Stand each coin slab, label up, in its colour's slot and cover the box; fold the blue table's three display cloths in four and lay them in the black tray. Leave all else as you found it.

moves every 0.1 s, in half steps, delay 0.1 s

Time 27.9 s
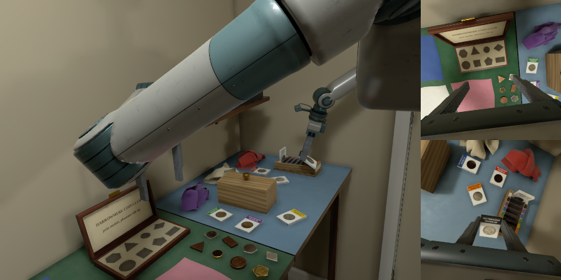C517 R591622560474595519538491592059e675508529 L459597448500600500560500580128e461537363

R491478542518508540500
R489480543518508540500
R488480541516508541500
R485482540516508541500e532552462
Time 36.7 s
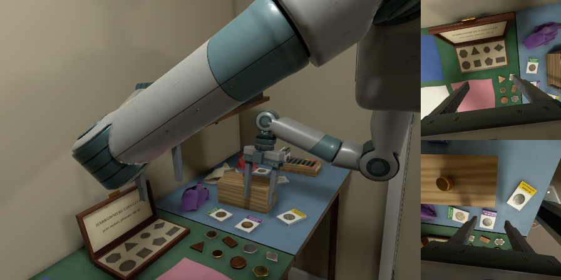C517 R529629479483597483578503437080e613588453 L458597448500600500560500580128e461537363

R492556495
R499544498
R502526499
hold
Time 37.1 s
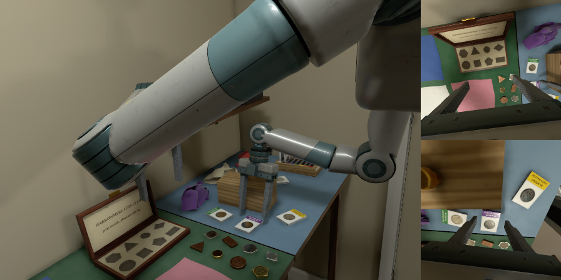C517 R525639477483597481576500435080e611588451 L459597448500600500560500580128e461537363

hold
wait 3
R503498501
hold
R503498503
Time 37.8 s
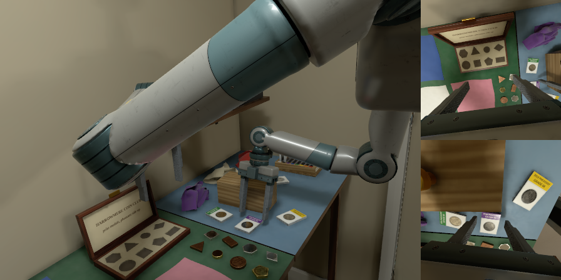C517 R526641478483597481576500435080e611588451 L459597448500600500560500580128e461537363

Re500498511
hold
hold
hold
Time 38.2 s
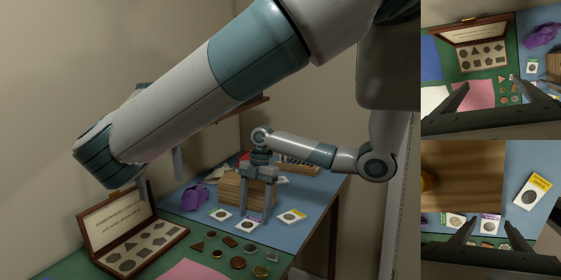C517 R526641478483597481576500435080e612588452 L459597448500600500560500580128e461537363

R499504498
R499512498498500501497
R499520498
R500526500
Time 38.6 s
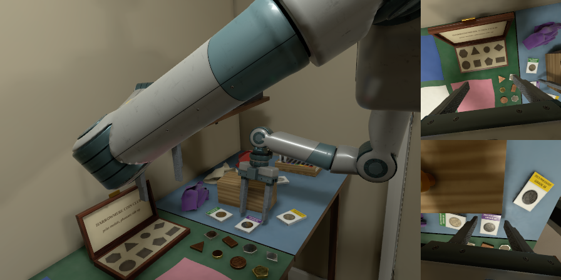C517 R525642478483597481576500435077e612588452 L459597448500600500560500580128e461537363

R500524500
R502520499
R502512499
hold
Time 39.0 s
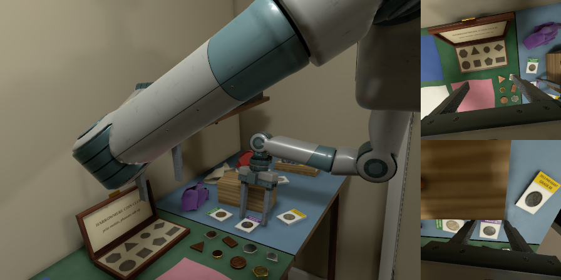C517 R525646478483597480576500435077e612588451 L459597448500600500560500580128e461537363

hold
hold
R500498500500500500494
hold
R502498499500500500494
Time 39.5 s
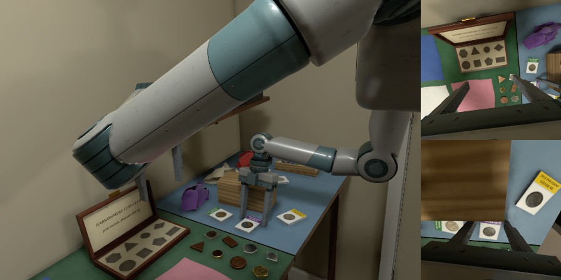C517 R525647478483597480576500435072e612588451 L459597448500600500560500580128e461537363

hold
R502498499500500500494
hold
R502498499500500500494
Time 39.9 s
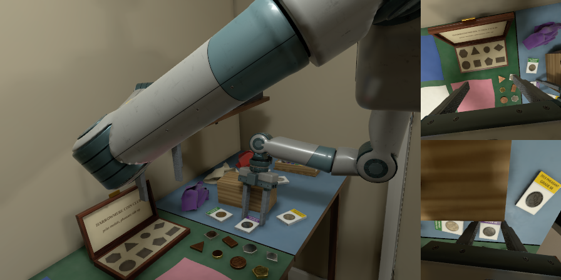C517 R525647478483597480576500435060e612588451 L459597448500600500560500580128e461537363

hold
hold
hold
R501486497
R503474497
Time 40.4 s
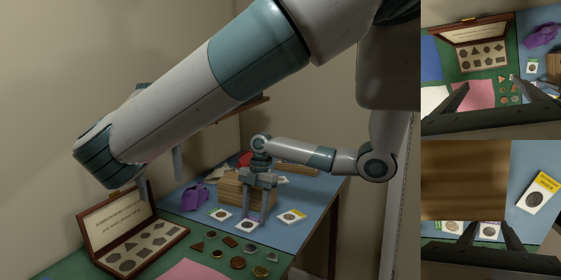C517 R525647478483597480576500435059e612588451 L459597448500600500560500580128e461537363

R504454494
R508440493503500501500
R521430492507496502500
R536424493511492502500
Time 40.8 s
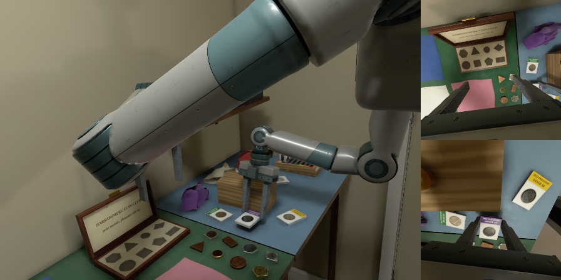C517 R526639477483597481576501435059e612588451 L459597448500600500560500580128e461537363

R560422500518486502500e550502513
R580426512525480503500
R584442528529476504500
R579458544531476503500
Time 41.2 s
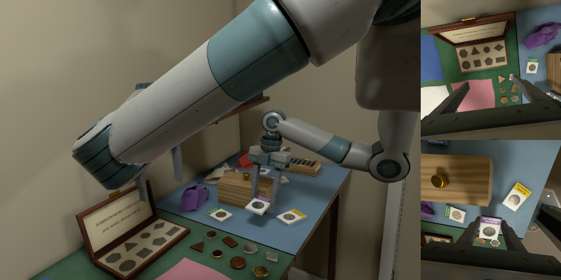C517 R536626478482598492581510442059e620588452 L459597448500600500560500580128e461537363

R570472559533476502500
R564480567534474504500
R563484574534474504500e594476556
R565486580534474506500e601468557
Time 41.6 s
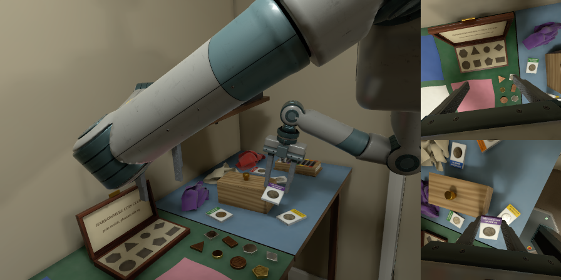C517 R548622488481598508588521458059e635586458 L459597448500600500560500580128e461537363

R567488586536474505500e605462556
R566488588536474505500e607456551
R565486591536474505500e607448549
R562486590536474503500e606442547
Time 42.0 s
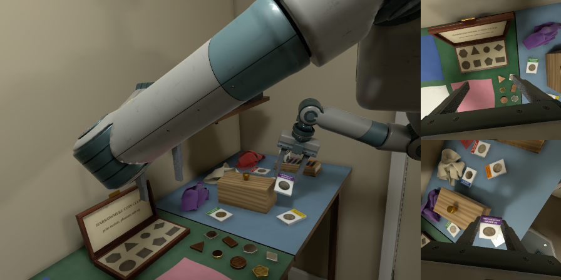C517 R560620502475594525593530478059e654580467 L459597448500600500560500580128e461537363

R560486590536474503500
R557486592536474503500
R551488588536474505500
R545486583536474505500
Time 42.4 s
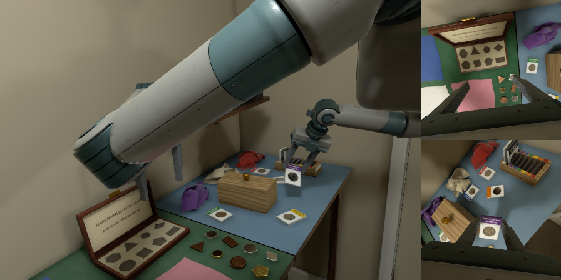C517 R570618518469586540594534499059e672570474 L459597448500600500560500580128e461537363

R539486579536474505500
R536486576536474505500e563440525
R534488577536474505500
R532488578534474504500
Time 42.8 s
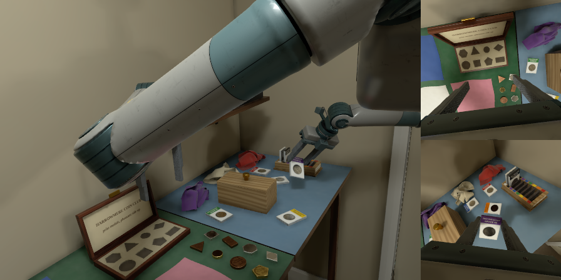C517 R577616532459576551591535521059e685559478 L459597448500600500560500580128e461537363

R529486577534474504500
R528484577536474503500
R527486575536474505500
R526486574536474505500
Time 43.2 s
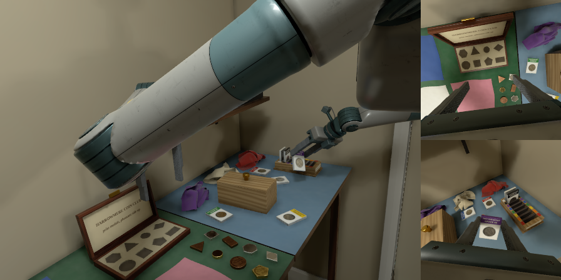C517 R582614546449563558585530542059e694550481 L459597448500600500560500580128e461537363

R523486570536474505500
R520488569536474505500
R518490575536476505500
R517492583536476503500
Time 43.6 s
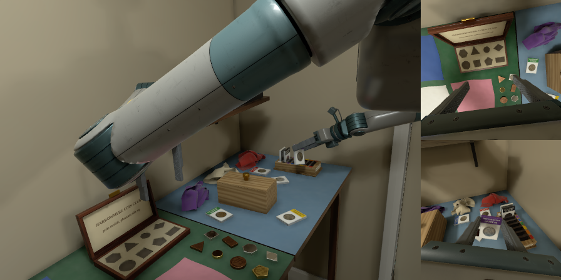C517 R586613559438549561576522561059e697547479 L459597448500600500560500580128e461537363

R514494593534476504500
R509496602534476504500
R502502600534474506500
R497508591534476504500
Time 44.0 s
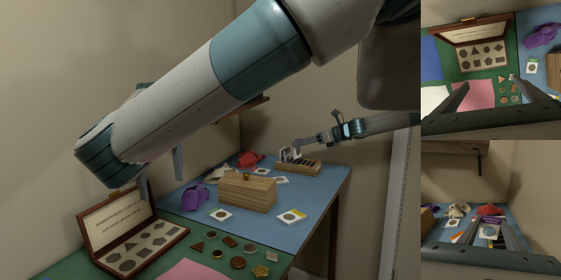C517 R588612576427535560566509575059e692552480 L459597448500600500560500580128e461537363

R491520566525484503500e421554518
R486530542e433542515
R486532520e448532509
R488526509e462520508
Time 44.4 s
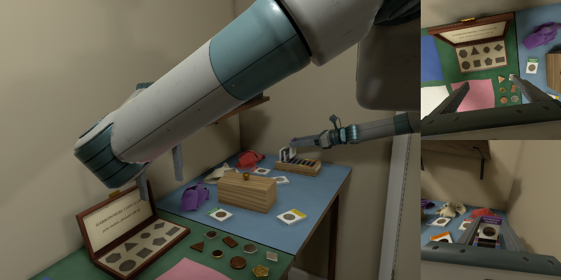C517 R587616587422525556558500581059e680561483 L459597448500600500560500580128e461537363

R494516502e478512504
Re489504504
hold
hold
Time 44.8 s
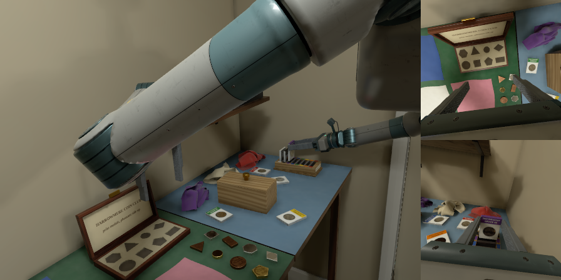C517 R585620588422526557559500581059e675563483 L459597448500600500560500580128e461537363

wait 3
R500496496
hold
R500496496
hold
hold
R499498496
R498500494
R498506494
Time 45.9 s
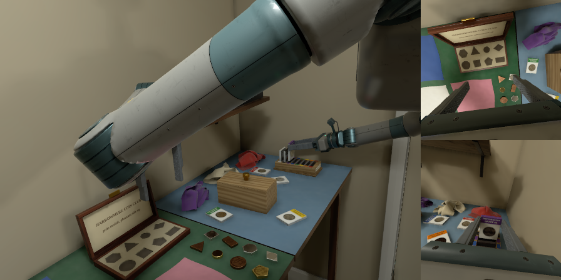C517 R585620588422526557559500581059e675563483 L459597448500600500560500580128e461537363

R500508494
R500512496
R500512496
R499510498
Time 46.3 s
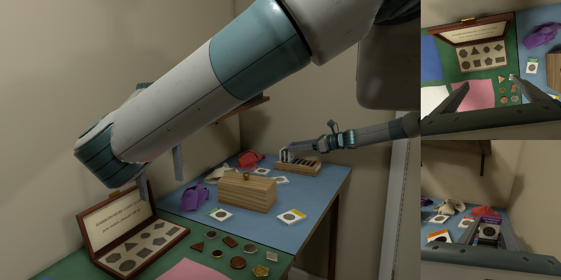C517 R585621587422526557559500581059e674564483 L459597448500600500560500580128e461537363

R499506498
R501502497
hold
hold
